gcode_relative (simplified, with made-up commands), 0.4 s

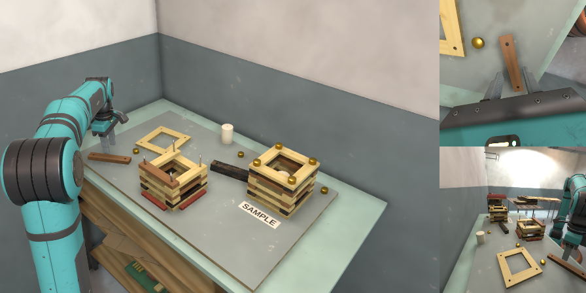R 464 570 81, 0 0 -100, -80 -60 0, 41. Base. Camera 43 -439 789, 58 59 -57, 73 -69 2

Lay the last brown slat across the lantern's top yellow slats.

G91 G1 X-0.5 Y1.1 Z-8.4
